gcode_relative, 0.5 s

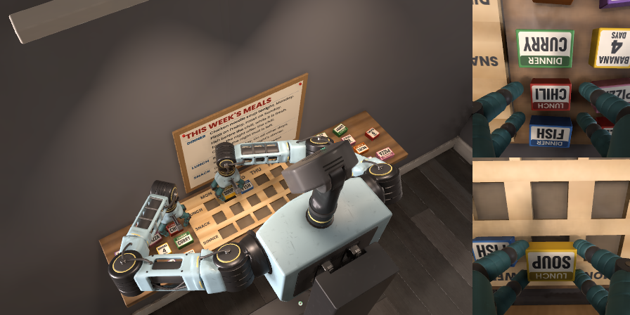R 461 54 53, 0 0 -100, 0 100 0, 44, tips 19 -30 130, 19 30 131, -19 30 131, -19 -30 131. L 442 284 45, -1 0 -100, -1 100 0, 56, tips 19 36 131, 19 -36 131, -19 -37 131, -19 37 131. Base. Camera -306 412 1461, 51 -27 -82, -49 -87 -3

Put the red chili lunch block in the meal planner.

T1 G91 G1 X0.8 Y-0.4 Z-15.0 A-0.1 B0.1 C0.5 S29.0
T2 G91 G1 X2.1 Y-1.0 Z-13.6 A0.0 B0.0 C0.0 S56.7
